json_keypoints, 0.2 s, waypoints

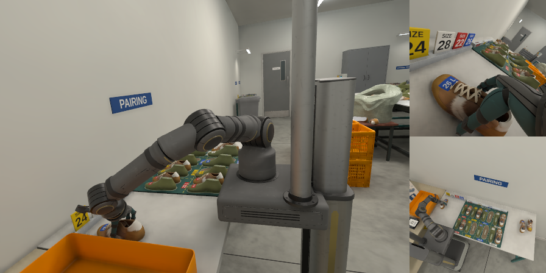R 492 232 23, 24 1 -97, 1 -100 0, 77, tips 13 -5 105, 17 84 105, 3 84 106. Base. Camera 36 726 464, 27 -93 -24, -96 -25 -9
{"arm": {"points": [463.6, 231.4, 139.9, 491.7, 280.7, 23.5, 492.9, 183.6, 23.2], "thumb": [13.1, -5.4, 104.8], "index": [17.4, 84.3, 105.1], "middle": [3.1, 84.3, 105.7]}, "base": [0.0, 0.0, 0.000]}

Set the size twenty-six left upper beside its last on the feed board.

{"arm": {"points": [463.7, 232.3, 140.0, 491.8, 275.5, 23.3, 492.9, 188.7, 23.7], "thumb": [12.2, -0.2, 105.0], "index": [17.4, 78.3, 106.1], "middle": [3.1, 78.5, 105.6]}, "base": [-0.2, -0.1, 0.000]}
